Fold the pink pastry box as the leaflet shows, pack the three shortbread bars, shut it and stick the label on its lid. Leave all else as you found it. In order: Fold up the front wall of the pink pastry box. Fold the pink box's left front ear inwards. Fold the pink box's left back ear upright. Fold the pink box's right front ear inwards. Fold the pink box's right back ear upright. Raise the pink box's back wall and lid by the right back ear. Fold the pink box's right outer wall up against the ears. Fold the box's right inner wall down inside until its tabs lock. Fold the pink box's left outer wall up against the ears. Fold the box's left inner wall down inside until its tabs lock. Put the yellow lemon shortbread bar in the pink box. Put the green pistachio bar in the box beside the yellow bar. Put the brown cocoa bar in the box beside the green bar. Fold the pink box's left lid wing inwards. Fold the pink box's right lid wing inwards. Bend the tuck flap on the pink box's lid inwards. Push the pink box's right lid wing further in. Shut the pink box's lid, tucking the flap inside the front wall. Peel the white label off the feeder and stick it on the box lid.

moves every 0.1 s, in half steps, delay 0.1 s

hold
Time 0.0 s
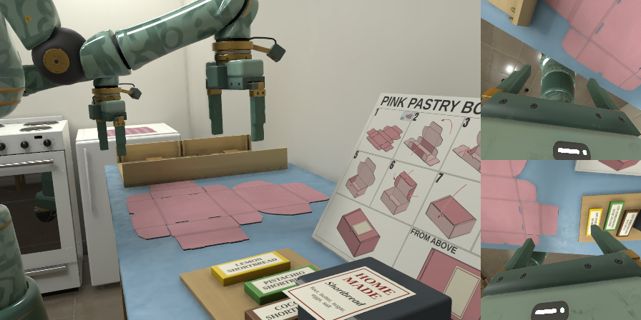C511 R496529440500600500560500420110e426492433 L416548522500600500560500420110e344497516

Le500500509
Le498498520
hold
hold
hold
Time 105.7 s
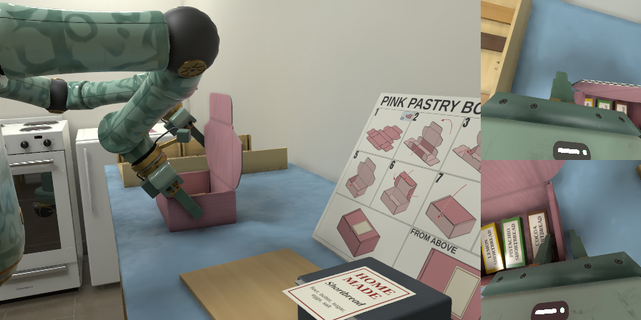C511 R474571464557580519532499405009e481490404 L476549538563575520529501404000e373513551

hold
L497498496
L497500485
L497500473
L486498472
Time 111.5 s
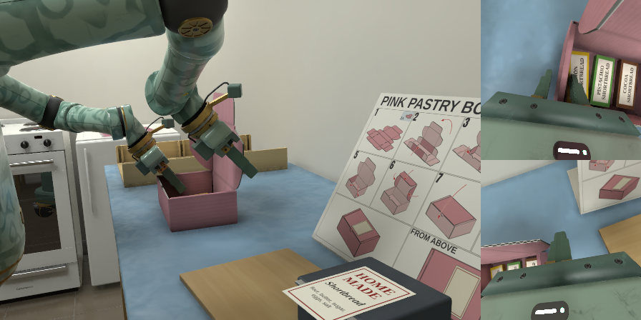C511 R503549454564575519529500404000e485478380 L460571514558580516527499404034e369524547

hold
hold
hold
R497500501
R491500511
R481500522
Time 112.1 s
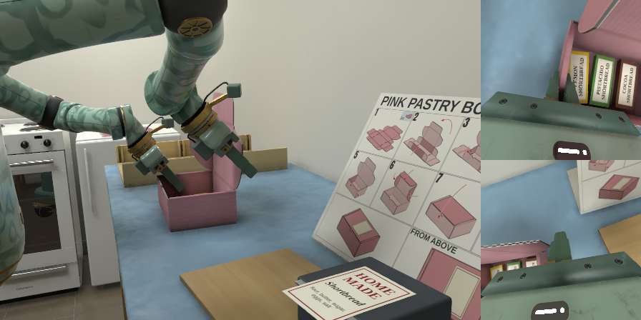C511 R503549454564574519529500404000e485478381 L460571514558580516527500404009e369524547

R471498516e495490529
R462498506
R455500507
R454500513
R454500525
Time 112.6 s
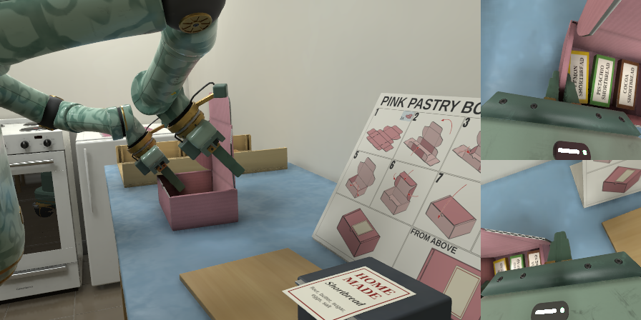C511 R495549457564574519528500404000e484476387 L460571515557580518530500404009e369524547

R458500534500500500500
R465500542
R473502544
R482508545
R491514545
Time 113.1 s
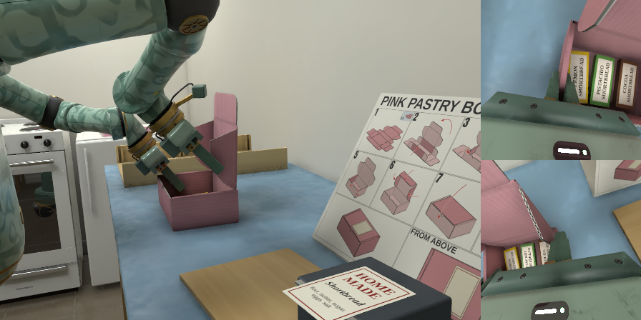C511 R485550468564574519528500404000e481477401 L460571514557580517528500404009e369524547

R502518545 L498498495498502499500
R512516544
R520518538
R523516533
R526514524
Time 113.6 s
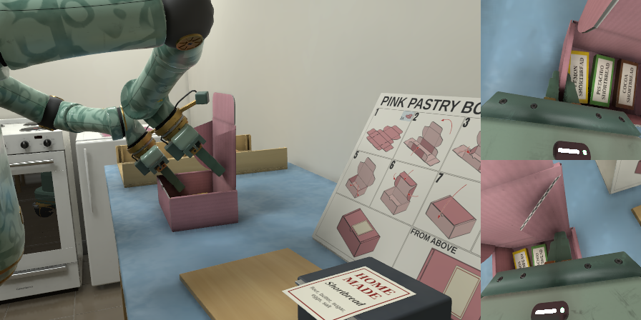C511 R488554477564574518528499404000e479482408 L460571514557580517529500404009e369524547

R527508517
R518504508
L499500497
hold
hold
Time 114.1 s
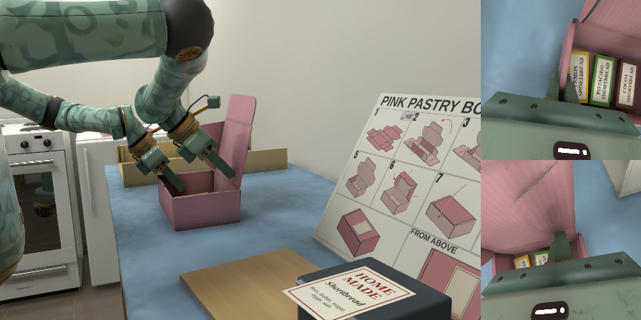C511 R492556480564575519528500404000e479484408 L460571514557580518530500405009e370524547

hold
R469490490
R435482477e491470511
R415478471e485458519
R420478471e485464519
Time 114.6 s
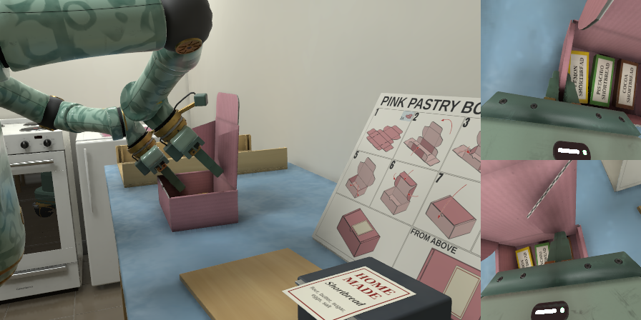C511 R481553477564574519529500404000e478479410 L460571514558580516528500404009e369524547

R449486481
R480494491
hold
hold
hold
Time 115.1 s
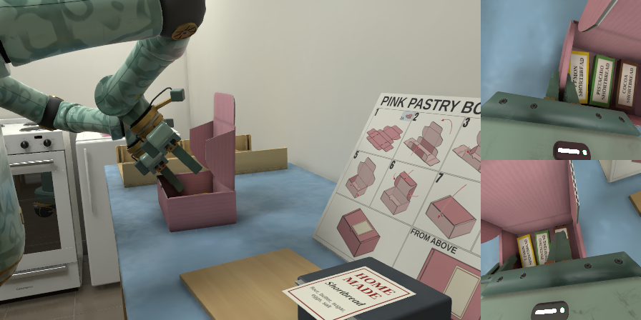C511 R475551475564574519528500404000e476476412 L460571514558580516528499404009e369524548

hold
hold
L500500500500500500500
hold
hold
hold
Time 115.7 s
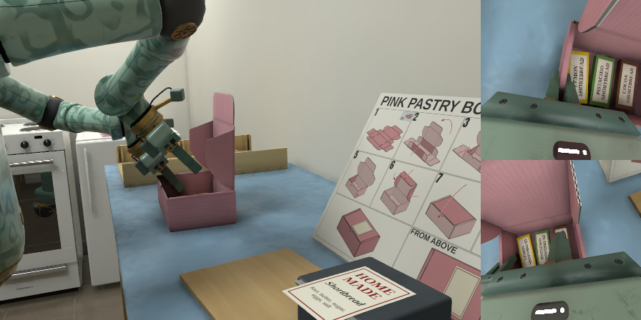C511 R475551475564574519528500404000e476476412 L460571514558580516527499404009e369524548

R505504457502500513500 L498500499500500500523
R512508417504498525500
R516508397506498531500
R517510404505498532540 L499490497
R514516437501498535540 L494452499
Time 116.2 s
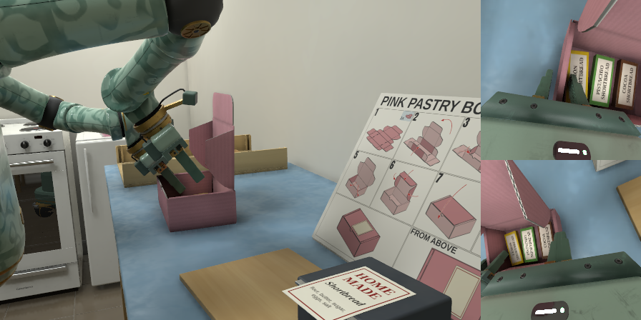C511 R478553456548585523529509405003e485478386 L460571513558580516527500404032e369524548

R514522471497496537540 L490414494497500501468
R514526487495496538540 L495408481490500501500
R513528489495496538540 L502420467480500503500
R513528489495496538538 L509428459476500502500
R512524491496494537500 L510428457476502502500
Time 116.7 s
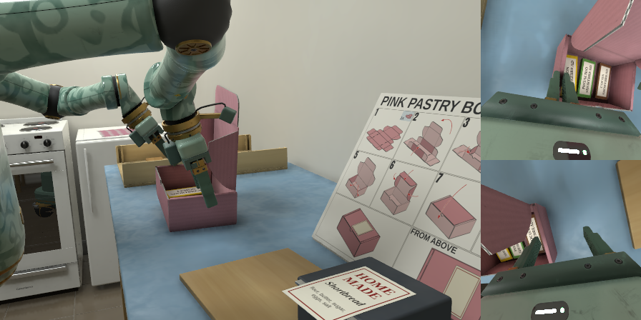C511 R481560451515597520528515405110e486485372 L459550508556582507528489405007e373515550

R507514495497496521500 L509428459476502502500
L511428460476502502500
R498500499500500500500 L518426467473502503500
L517452482
L507482495493502501500
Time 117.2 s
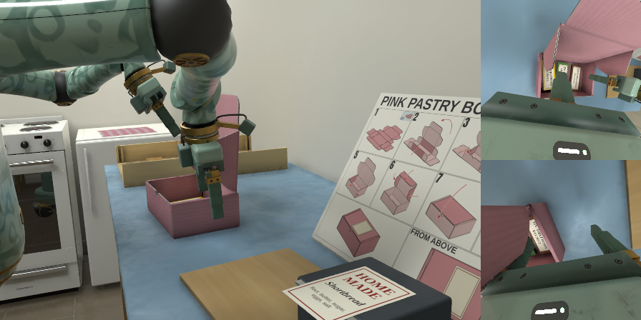C511 R482562451505598520528517406110e486487371 L463533499554583489527471408000e379506550

hold
hold
hold
R503498486500492500500 L507470474493496501500
R506498473500484500500 L516442451484492500500
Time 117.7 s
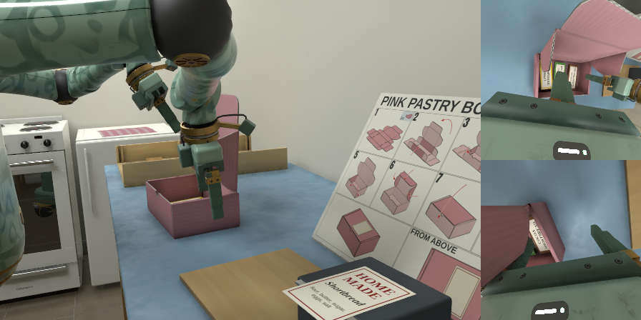C511 R483562450505598520530517406110e486487370 L463531497554583487527468409000e380505549

R508498465500480500500 L520428440481492501500
R509498468500480500500 L520430443480492503500
R514500483500488500500 L525440464480494503500
R520500497 L532454484482496504500
R514500503 L538460494482498504500
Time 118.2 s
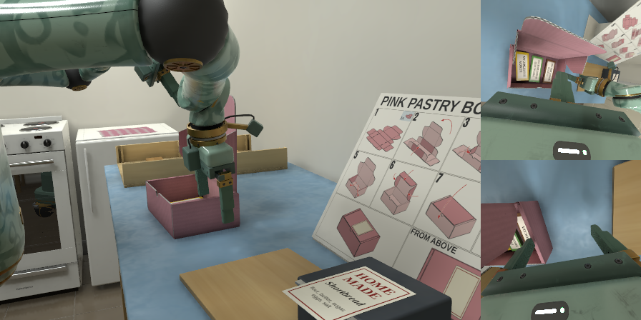C511 R487562444502598520542517411110e485488363 L471514486552581475534453419000e391497545

L538462494484498505500
R498500499500500500500 L522476494
L506490497
R498498499 L500498500498500499500
L499498502
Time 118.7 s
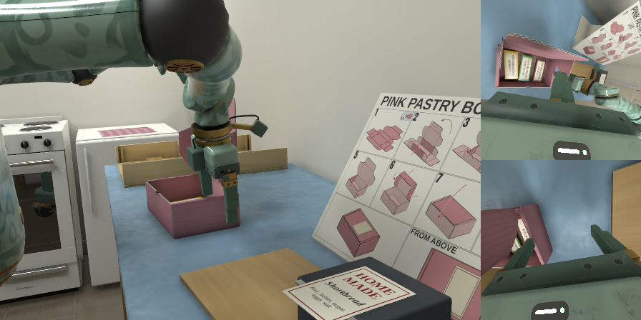C511 R487562444502598520542517411110e485488363 L475510485551581470536449422000e394494543

hold
R500500500 L504496497
R498508499 L532486495
R496514500 L567478491
R498518499 L590488491
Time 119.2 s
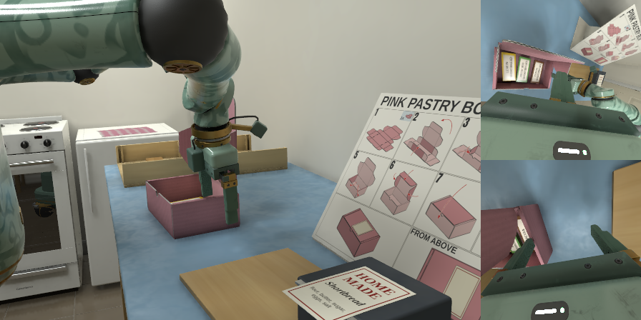C511 R486564444502598520542518411110e485489363 L484507484551581470536448422000e399492539

R500516500 L592508492
R501520498 L558544495
R501526498 L515572497
R500530496 L479558493
R500534496 L457526483
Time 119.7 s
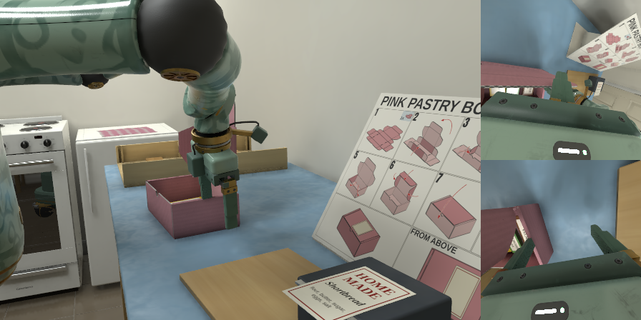C511 R486564445501597524542522412110e485491362 L492516482551580469535448422000e405498532

R500536496 L437520474e472518526
L423526466
R501532494486500497500 L416530462
R501532494 L411532458
L410542452
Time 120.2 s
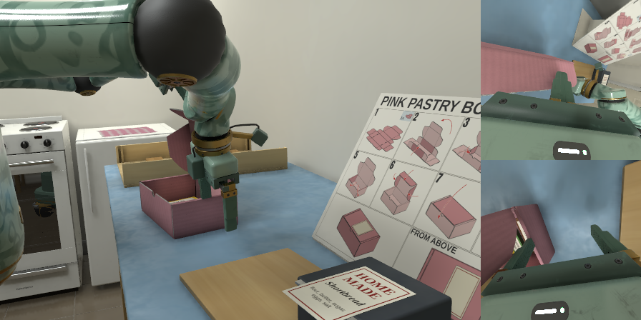C511 R486565445500596527542525413110e485492361 L472521474553580471535448422000e397501540

L415554455
L424566464
L436566471
L461546480
hold
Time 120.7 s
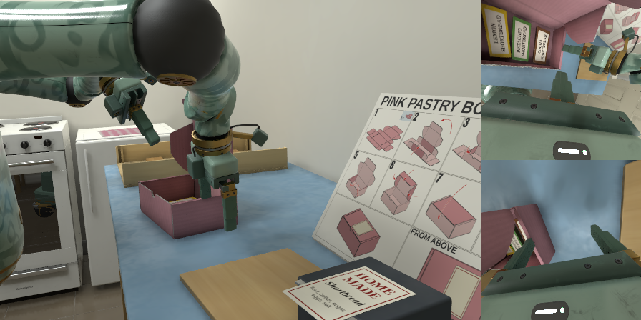C511 R486565445500596527541525412110e485492361 L454536465552580470535448422000e390510542

hold
hold
hold
hold
L507500504
hold
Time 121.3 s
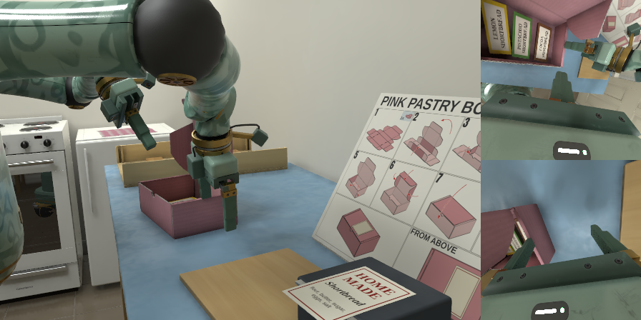C511 R486565445500596527541525412110e485492361 L454536465552580470535448422000e390510542

hold
hold
R506506490 L499514527513496501534
R505484491484500491460 L491528552525490500500e490494510
R500474500490500481460 L486532566532488500500e486492513
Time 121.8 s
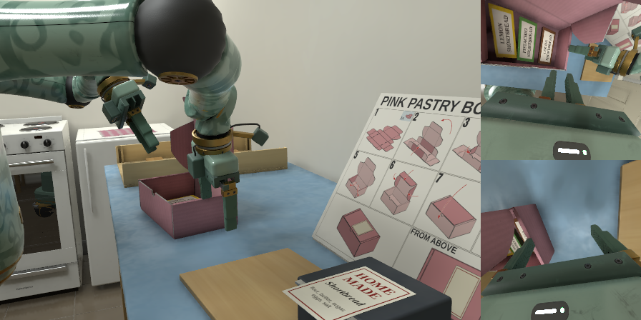C511 R487563444502597523542520411077e485490362 L453540472552583482539457418034e389509544

R491472509499500469460 L482532565532490500500e484494512
R489476512504500463460 L483530564532490500500
R489478515504498463460 L485534565531488501500
R491480516506498464470 L487534564530490500500
R489480515508500465500 L486534563530490500500
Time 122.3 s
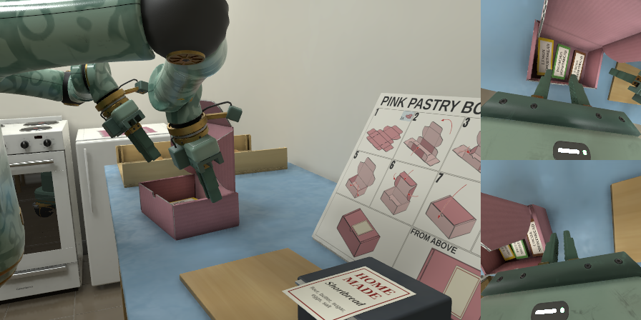C511 R484557448530592526547510412000e486486366 L450548488553584508546479414034e385508547

R488480514508500465500 L489532553528494499500
R489480515508498465500 L495530545525496500500
R492480514507498467500 L500532541521498503500
R490480513506500469500e500492546 L501530539520500502500
R492488510504500480500 L499518522513500501500
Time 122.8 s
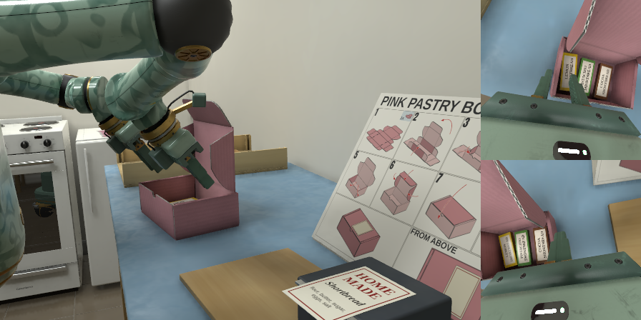C511 R482552451555577532549501413000e486484376 L449556500553581528549498413034e382510547

R495494504 L498506508
R499500497501500498500
hold
hold
hold
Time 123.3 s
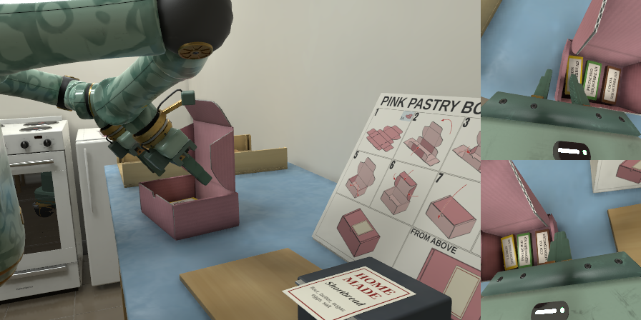C511 R481551452558574533549500413000e486484377 L449557501552580530549500413034e382511547

hold
hold
L497500498
hold
L497500498
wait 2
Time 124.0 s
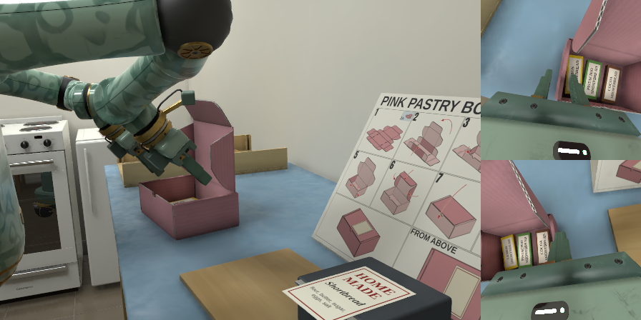C511 R481551452558574533549500413000e486484377 L448557501552580530549500413034e382511547

R516500509 L506520497498498499500
R531500518498498499500 L512544495
R538500521 L513564501
R533498518 L511566504
R518498512 L505542503
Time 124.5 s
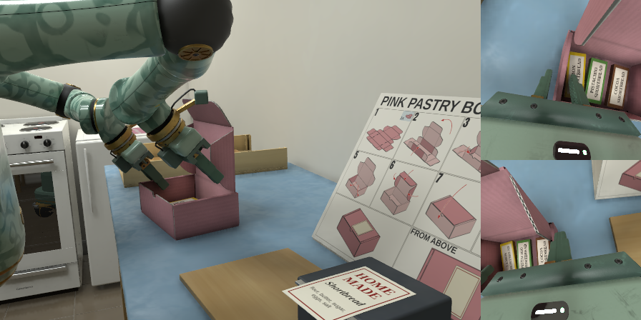C511 R488551456558574533550499413000e486485377 L451569501552580530550500413034e382518545

L500516500
R500498500
L498498499500500500466
hold
hold
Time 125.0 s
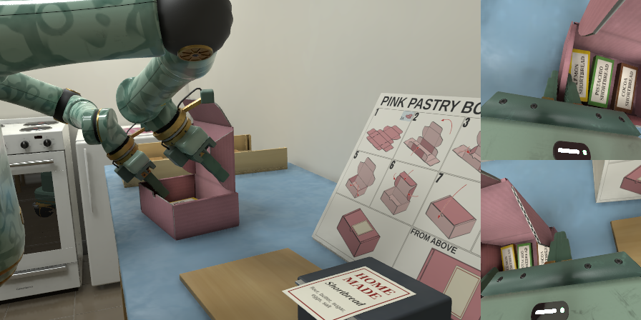C511 R489551457558574533550499413000e486485377 L451571501552580530550500413009e382519544

hold
R497500505
R484502528
R473504553
R479508562e491502573 L499500502
R495512554
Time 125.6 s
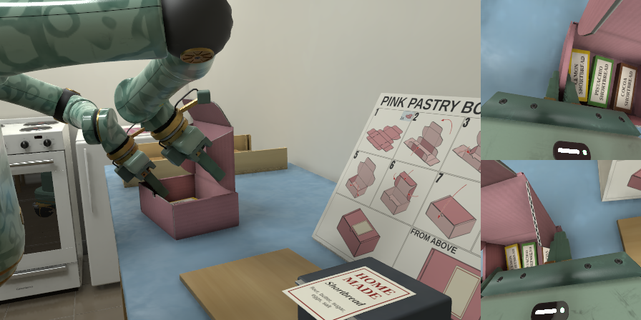C511 R486552464558574533550499413000e485485388 L451571501552580530550500413009e382519544

R507514545
R514514537
R522512531
R528508525
R519504515
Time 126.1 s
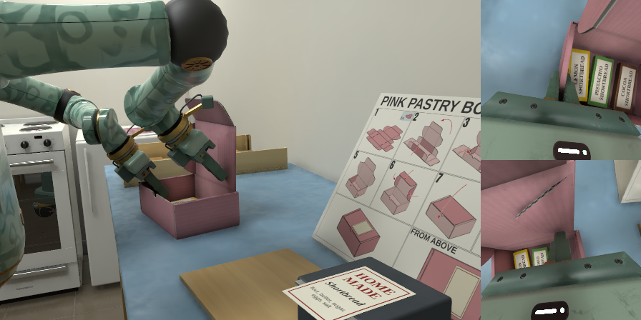C511 R489555474558574533550499413000e484488395 L451571501552580530551500414009e382519544

hold
hold
hold
hold
R478496486
R453490469
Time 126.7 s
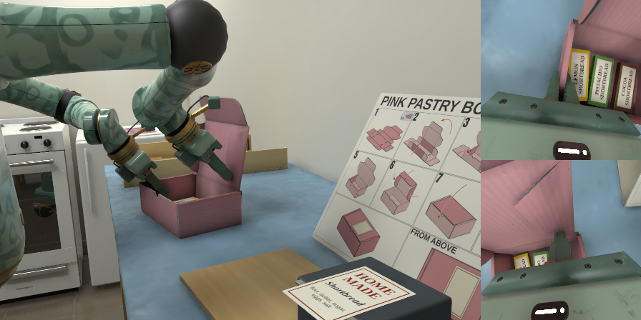C511 R491556476558574533550499413000e484489395 L451571501552580531551500414009e382519544

R439486461
R439486461e497480501
R439486461e497478505
R444488464e495484509
R464494475e500488504
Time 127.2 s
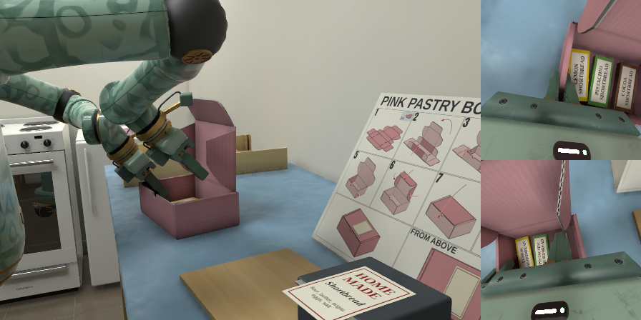C511 R475552466558574534550500414000e484485395 L451571501552580530550500413009e382519544

Re498494503
hold
hold
hold
R518502464499498513500 L498498499498500499523
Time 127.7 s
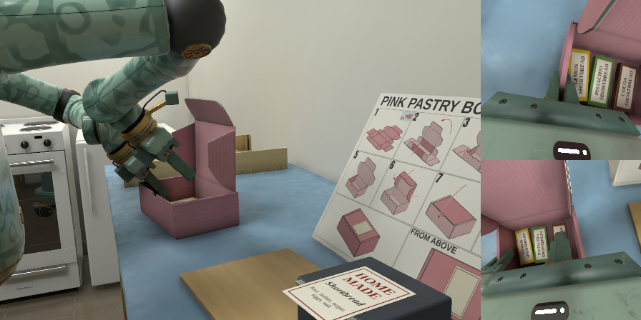C511 R472552464558574533550499413000e484484395 L451571501552580530550500413009e381519544

R537504429499498527500
R547504412499498531500 L502498497
R545508415498498533500 L501494498
R536514447492496535500 L496474500
R526522478488496534540 L492450498500498500500
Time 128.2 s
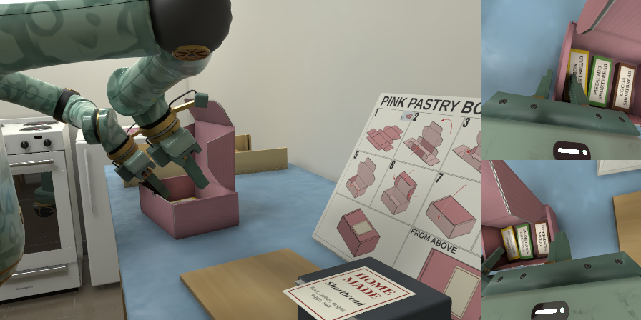C511 R482554446538587533550510414000e485485362 L451570501553580529550499413032e381518545

R521526496487496536540 L493438496e514464508
R520528497487496536540 L495438493
R521526496488494534540 L505436478491500500500
R520524497487494532540 L517434461480500498500
R513514498491496520534 L524434454477502496500
